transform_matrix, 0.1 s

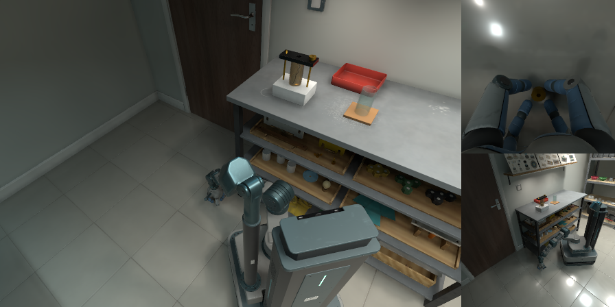R 615 241 21, 0 0 -100, 100 2 0, 41, tips 0 -30 157, 29 0 158, 0 30 158, -30 0 157. Base. Camera -417 257 1564, 68 -9 -73, -18 -98 -5
matrix: -0.022 1.000 0.002 0.615 1.000 0.022 -0.004 0.241 -0.004 0.002 -1.000 0.021; gripper: 0.041; thumb: 0.000 -0.030 0.157; index: 0.029 0.000 0.158; middle: 0.000 0.030 0.158; ring: -0.030 0.000 0.157
base: 0.000 0.000 0.000

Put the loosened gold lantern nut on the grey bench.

matrix: -0.022 1.000 0.003 0.615 1.000 0.022 -0.003 0.241 -0.003 0.003 -1.000 0.016; gripper: 0.035; thumb: 0.000 -0.029 0.157; index: 0.028 0.000 0.158; middle: 0.000 0.029 0.158; ring: -0.029 0.000 0.157
